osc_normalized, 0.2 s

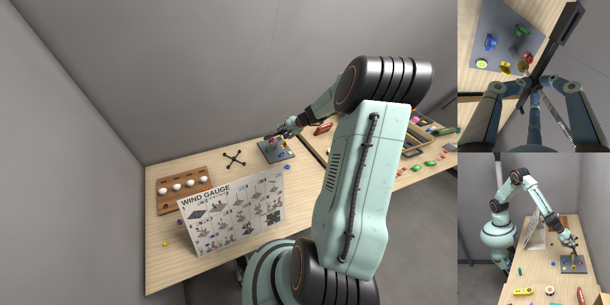R 563 -276 177, 51 6 -86, 85 5 52, 18, tips 0 -13 146, 16 11 147, -16 12 147. Base. Camera 43 189 771, 60 -17 -78, -27 -96 0

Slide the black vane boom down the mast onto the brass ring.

[-0.005, -0.004, -0.127, 0.006, -0.019, 0.000, 0.95, 0.000, 0.000, 0.000, 0.000, 0.000, 0.000, 0.000, 0.000, 0.000, 0.000, 0.000, 0.000]
